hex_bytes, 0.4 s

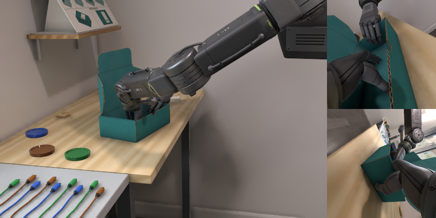R -43 416 1373, -48 88 -2, -37 -23 -90, 12, tips 13 28 103, 17 54 104, 3 52 106, -11 53 102, -23 56 91. L -103 430 1262, -5 100 4, -8 4 -100, 81, tips 14 12 102, 18 -89 104, 4 -88 104, -11 -90 102, -24 -88 86. Base. Camera 1221, -1 28 96, 100 3 0

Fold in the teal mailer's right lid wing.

69D85257681582484B3147FF6A680980197080C8019407F480C91780E80191A7E98008008008008008000007EF83C7E78008008007F47EF809800800800800800800800800800
